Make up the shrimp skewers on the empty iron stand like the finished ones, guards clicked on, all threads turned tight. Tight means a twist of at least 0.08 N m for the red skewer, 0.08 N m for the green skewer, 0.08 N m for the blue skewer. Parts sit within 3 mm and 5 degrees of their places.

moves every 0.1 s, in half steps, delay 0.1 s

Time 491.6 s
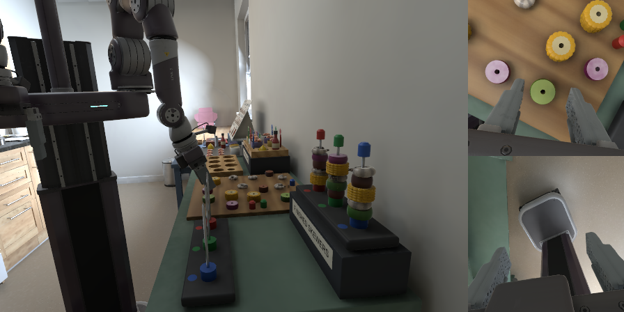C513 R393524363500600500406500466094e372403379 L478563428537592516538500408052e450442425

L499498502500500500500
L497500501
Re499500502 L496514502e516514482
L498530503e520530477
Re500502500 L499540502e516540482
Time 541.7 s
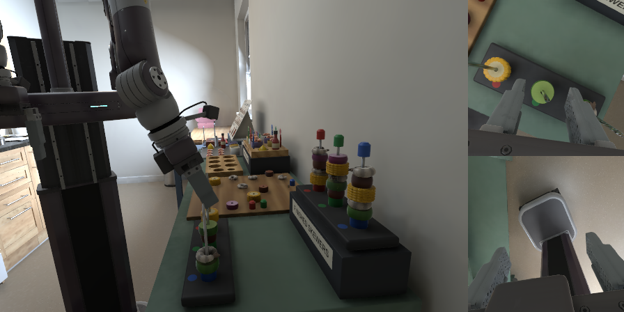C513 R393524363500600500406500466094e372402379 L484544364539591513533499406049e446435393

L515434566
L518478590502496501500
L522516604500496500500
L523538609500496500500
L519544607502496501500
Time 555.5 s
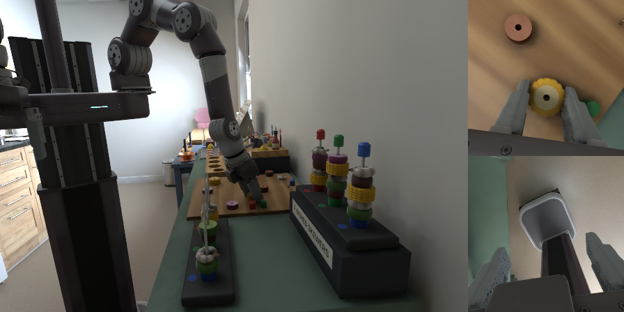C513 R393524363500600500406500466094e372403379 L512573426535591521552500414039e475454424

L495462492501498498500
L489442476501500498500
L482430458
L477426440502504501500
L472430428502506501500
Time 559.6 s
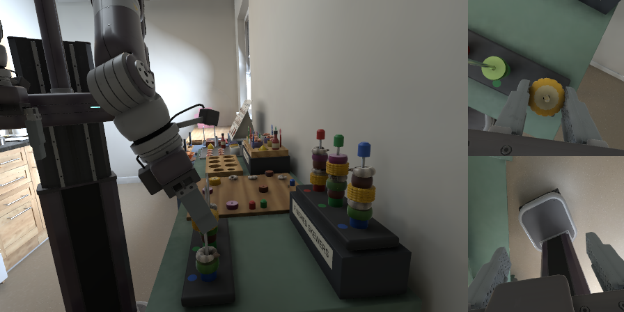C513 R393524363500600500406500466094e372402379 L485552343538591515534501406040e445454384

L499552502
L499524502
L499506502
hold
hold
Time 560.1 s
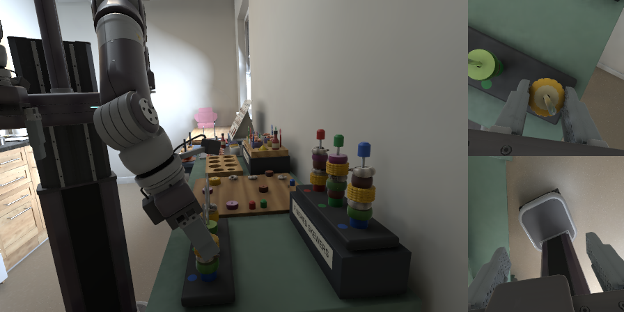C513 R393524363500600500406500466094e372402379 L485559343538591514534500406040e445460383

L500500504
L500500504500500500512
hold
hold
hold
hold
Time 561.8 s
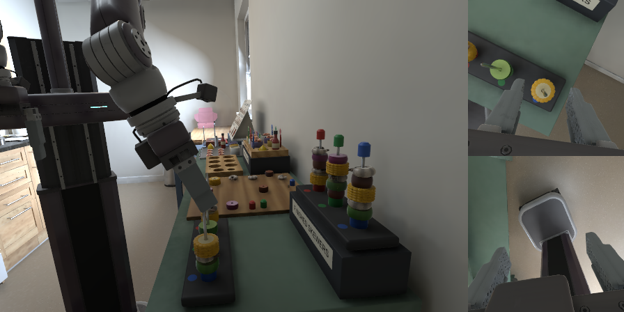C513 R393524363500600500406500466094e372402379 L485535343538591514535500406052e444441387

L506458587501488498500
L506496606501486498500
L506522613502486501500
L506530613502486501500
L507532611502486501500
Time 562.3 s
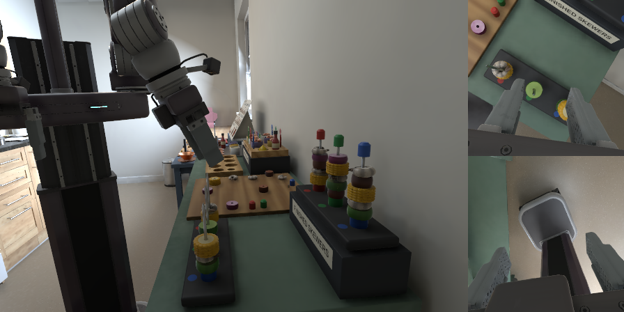C513 R393524363500600500406500466094e372403379 L487528368536591518545500411052e447424399

L506530610502486501500
L503530611500486500500e527494529
L504530609500486500500e529496528
L504532609502486501500
L504532609503486499500
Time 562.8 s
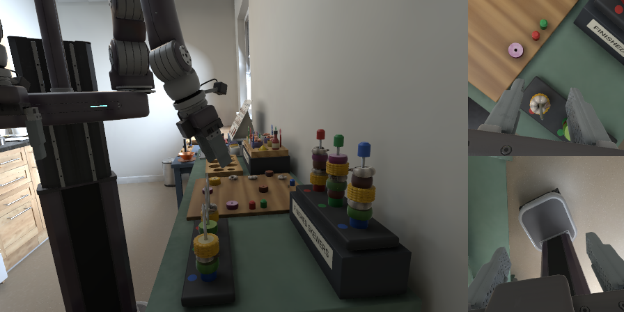C513 R393524363501600500406500466094e373402379 L490537396534591523556500417052e455422408

L504532609501486498500
L504530609500486500500
L505530608500486500500
L505530608501486498500
L505530608501486498500
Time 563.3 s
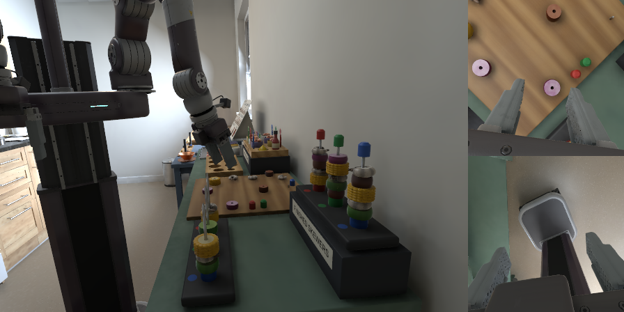C513 R393524363500600500406500466094e373402379 L492546424530591527566500425052e463427421

L506530606501486498500
L506530606501486498500
L507530609501488498500
L507532609500488500500
L506530606501486498500
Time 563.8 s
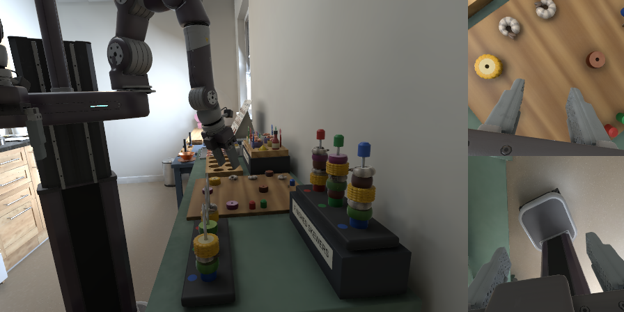C513 R393524363500600500406500466094e373402379 L494554450527591530574500433052e467433437

L505530603501486498500
L506526594501488498500
L507520575503490499500
L504512553
L502504527501498498500
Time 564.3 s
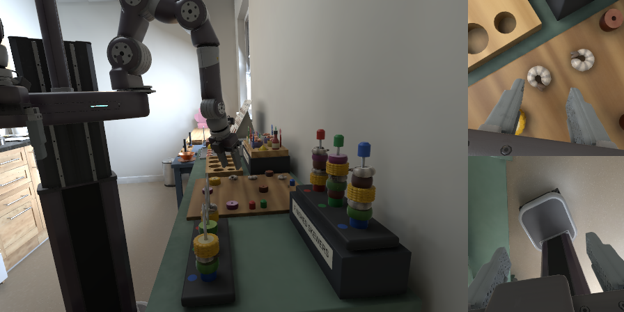C513 R393524363500600500406500466094e373402379 L496562476523592533581500442052e471442458

L501500510501498498500
hold
hold
hold
hold
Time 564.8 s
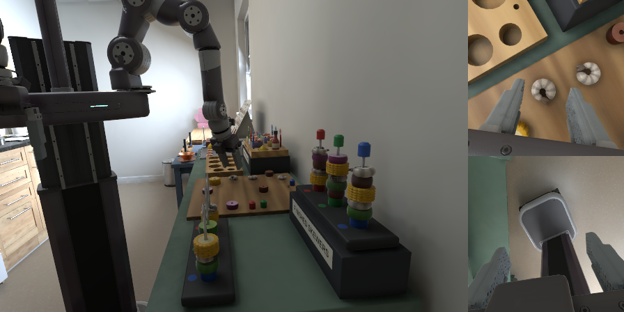C513 R393524363500600499406500466094e373402379 L497563478523591534582500442052e471442459

L497514501
L497532501
L497540501498502499500e515540502
Re500500500 L497538501e511538502
L497530501
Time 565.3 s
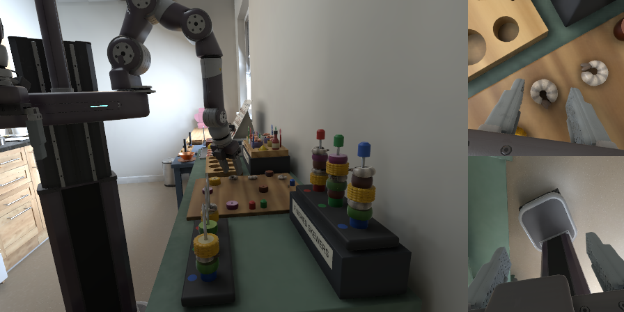C513 R393524363500600499406500466094e373402379 L497570478524591533581500442052e473447459

L497518501
hold
hold
hold
L497498501500500500481
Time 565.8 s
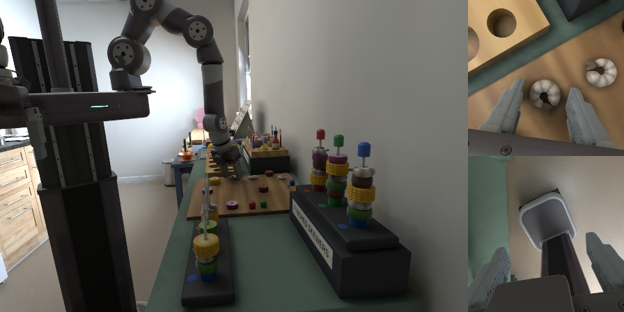C513 R393524363500600499406500466094e373402379 L497573479524591533581500442052e473452459

hold
hold
hold
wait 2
L496484491
L495466478502502501500
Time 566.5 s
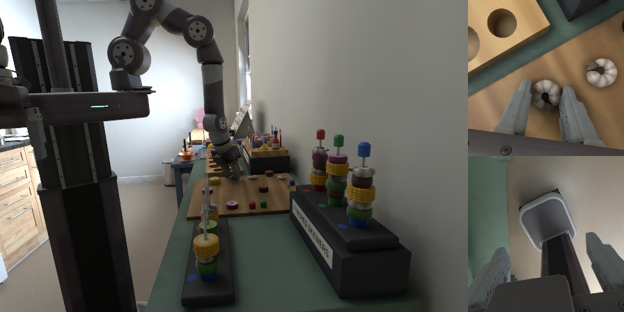C513 R393524363500600499406500466094e373402379 L496572478524591533581500442036e473451459

L492450452502506501500
L489442429500512500500
L485442412500514500500
L485444405500514500500
L485448400499516502500
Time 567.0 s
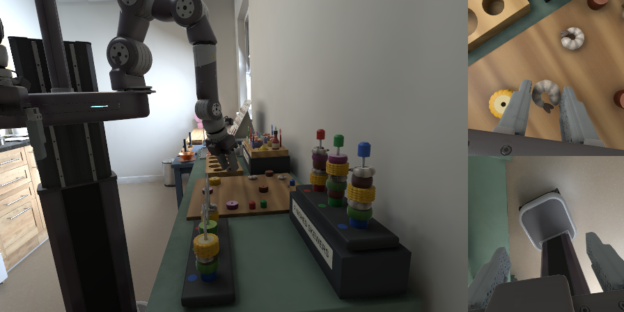C513 R393524363500600499406500466094e373402379 L494560462527591532576500435036e470440448

L485450400499516502500
L485450398499516502500
L485452398500516500500
L484452395500516500500
L486454396497516501500
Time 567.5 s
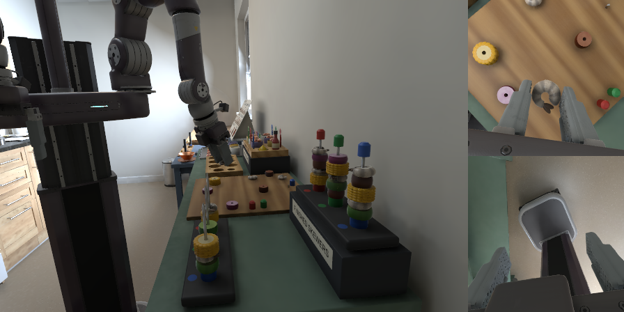C513 R393524363500600499406500466094e373402379 L490547435531591528566501425036e462427428

L486458396497516501500
L485460393499518502500
L483466389500518500500
L484472388500516500500
L484476388499516502500
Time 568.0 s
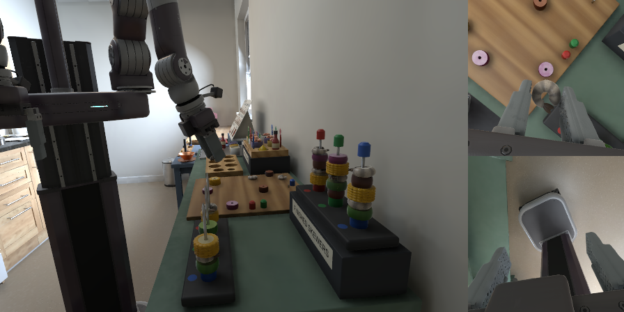C513 R393524363500600499406500466094e373402379 L485536404535591523553501415036e451418410

L484482388497518501500
L485490386497518501500
L483496385498516499500
L484500388498516499500
L486504396498516499500
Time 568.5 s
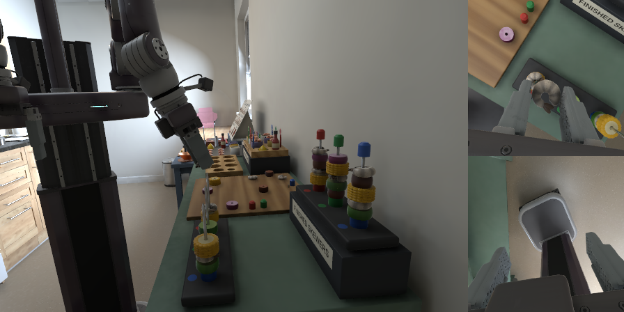C513 R393524363500600499406500466094e373402379 L481533377537591518542501409036e445421401

L488506421499512502500
L492506445499508502500
L495502471
L498500492498502499500
hold
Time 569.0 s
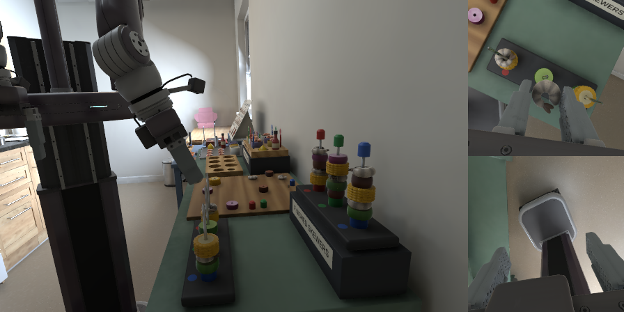C513 R393524363500600500406500466094e372402379 L478535362538591515535501406036e442427393

hold
L508500505
L520500510499502502500
L525500513
L522502514498500499500
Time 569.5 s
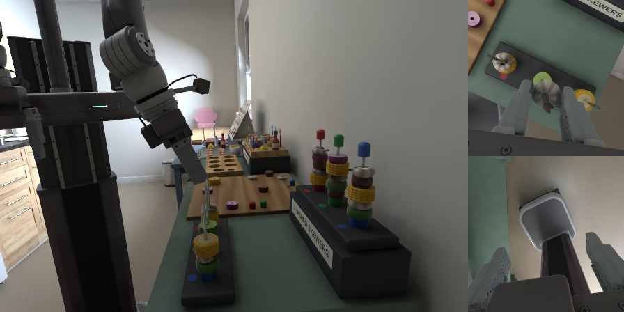C513 R393524363500600500406500466094e373402379 L482535363538592514533500406036e444427394

L512504510
L506506506
L501508503
L499512502
L499518502
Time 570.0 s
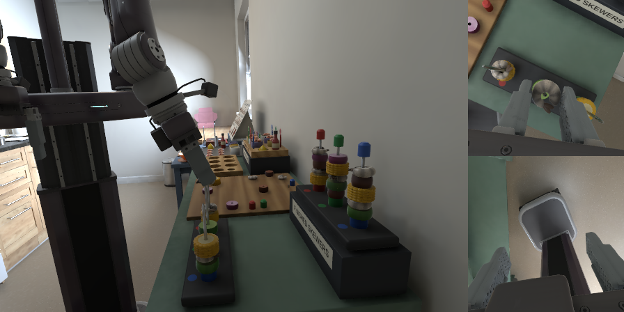C513 R393524363500600500406500466094e372402379 L484537364538591513534500406036e446429394

L499528502
L499548502
L497566501
L499574502
L498572503
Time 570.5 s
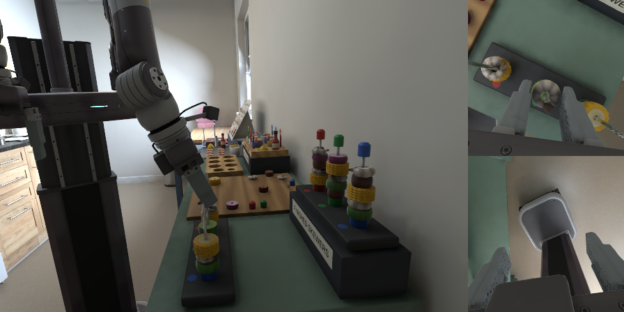C513 R393524363500600500406500466094e372402379 L484551364538591514534500406036e447440390

L499548502
L496526502
hold
L498502503
hold
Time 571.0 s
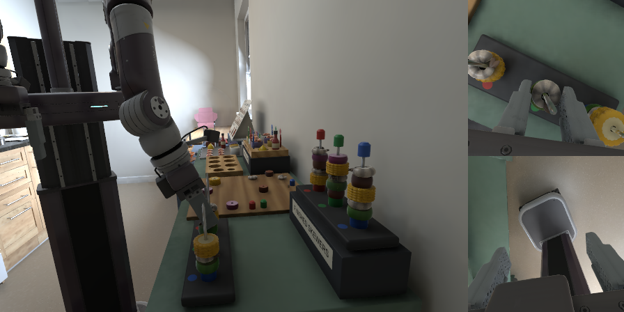C513 R393524363501600499406500466094e373402379 L484558364539591513534499406036e448446388

hold
hold
L499502502500500500512
hold
hold
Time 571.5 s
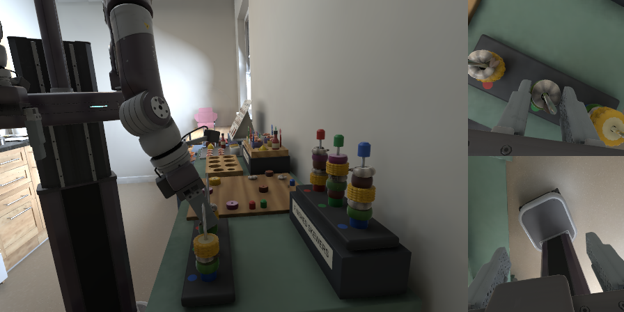C513 R393525363500600500406500466094e373402379 L484558364539591513534500406048e448446388

L499498502
hold
hold
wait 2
L502480504
L510462506
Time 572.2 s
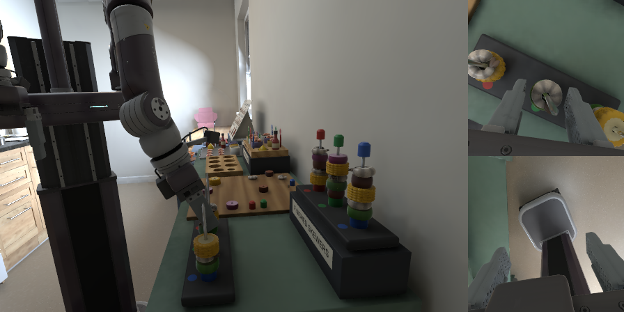C513 R393524363500600500406500466094e372402379 L484559364538591513534500406048e448446388

L534450517500496500500
L561452532500494500497
L584472544502494501500
L594496553500494500500
L587512568500492500500
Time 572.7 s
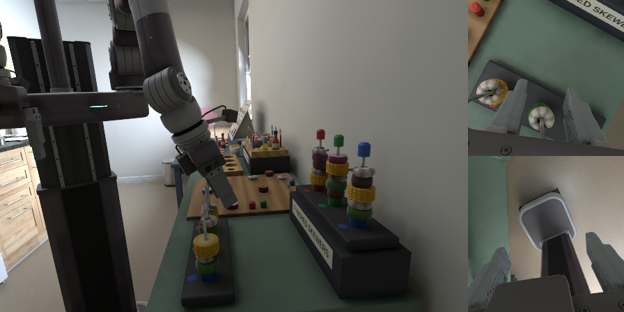C513 R393524363501600500406500466094e372402379 L495549370538592515536500407045e455438394

L574518581500492500500
L557520596501492498500
L542520605501492498500
L528520608500492500500
L520520610500492500500
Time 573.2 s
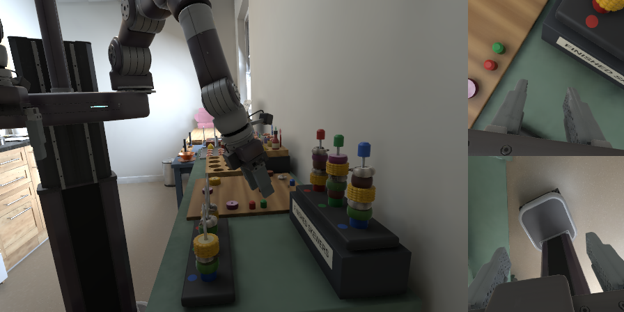C513 R393524363500600500406500466094e372402379 L515554391536592517543500410045e470440405

L514520611501492498500
L508520614501492498500
L505518615500492500500
L504518612500492500500
L504518609500492500500
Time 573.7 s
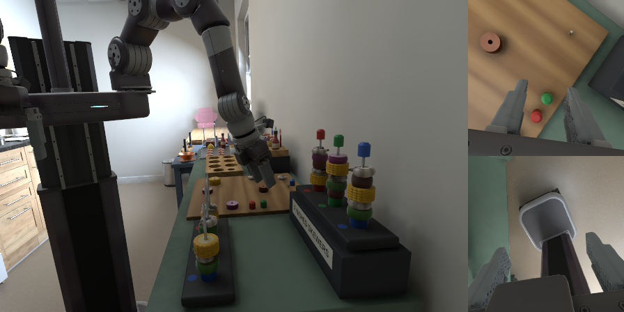C513 R393524363500600500406500466094e373402379 L520560423535592520550500413045e479443426

L504516602501494498500
L503512578501496498500
L501508555501496498500
L499502528
hold
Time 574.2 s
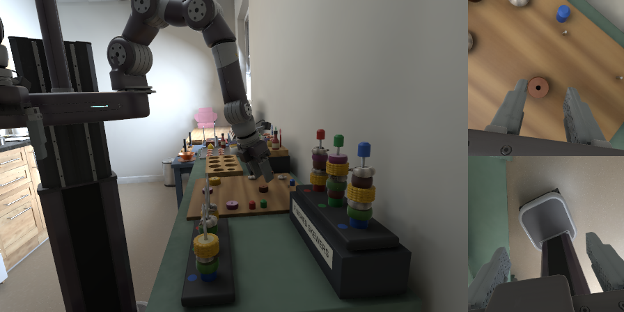C513 R393524363500600500406500466094e373402379 L522564444534592521553500416045e480445439

hold
hold
L497498501
hold
L497506501
L496522502
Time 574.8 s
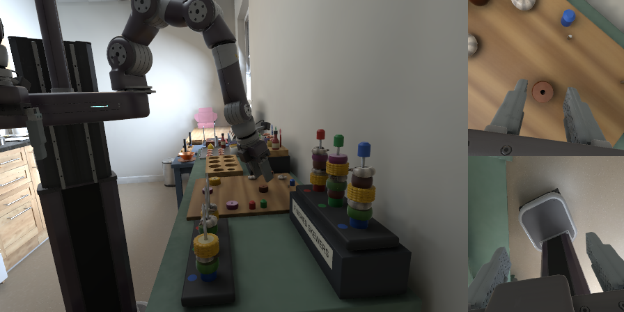C513 R393524363500600499406500466094e373402379 L522564444534591522554500416045e480446439

L496534502502500501500
L498536503
L497530501
L496522500
L496510500
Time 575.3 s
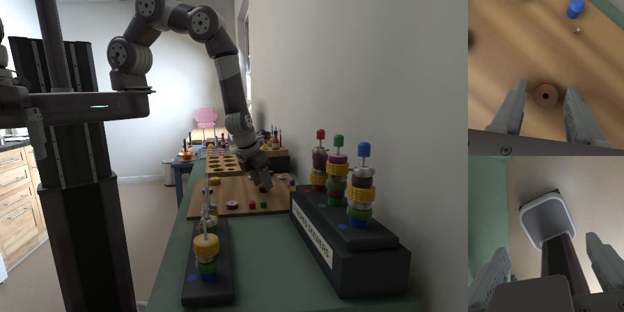C513 R393524363500600500406500466094e373402379 L522572445534591522554501416045e482453438

L497502501
hold
hold
L497498501500500500481
hold
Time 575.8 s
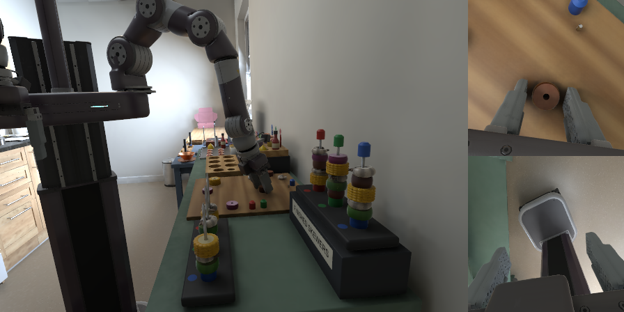C513 R393524363500600499406500466094e373402379 L521574445534591522554501416030e482455438

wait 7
L497496501
hold
hold
hold
L493482493498500499500
L488464485498502499500
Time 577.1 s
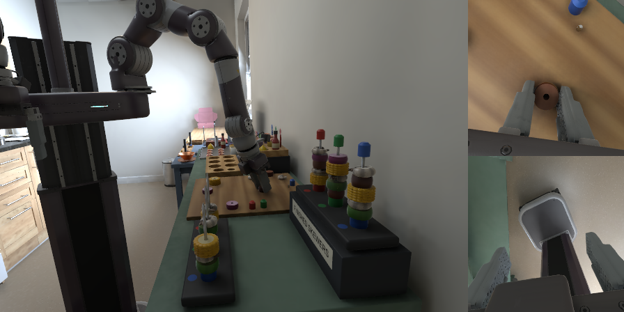C513 R393524363500600499406500466094e373402379 L521572444534591522554500416029e481454438

L475444468498504499500
L464432453500506500500
L453426439500506500500
L450428433500506500500
Re499500502 L448428429500508500500e463430450
